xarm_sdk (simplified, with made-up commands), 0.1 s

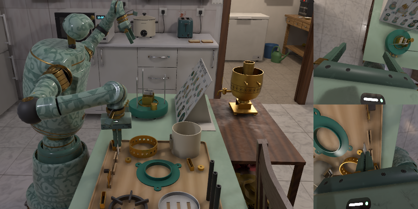R 431 -493 116, 1 0 -100, -99 -10 -1, 2. L 414 341 346, 42 0 -91, -1 -100 0, 110. Base. Camera 593 -1443 705, -1 91 -41, 100 2 1
right.set_servo_cartesian([430.6, -492.5, 116.1, -179.4, 0.0, -84.3])
right.set_gripper_position(18)
left.set_servo_cartesian([414.5, 341.4, 346.4, -179.8, -25.0, -0.6])
left.set_gripper_position(850)
base.move(0.0, 0.0, 0.0)

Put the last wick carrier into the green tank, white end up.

right.set_servo_cartesian([457.6, -450.6, 129.6, -179.5, 0.0, -77.3])
right.set_gripper_position(3)
left.set_servo_cartesian([414.9, 341.8, 346.1, -179.9, -25.0, -0.6])
base.move(0.0, 0.2, 0.0)
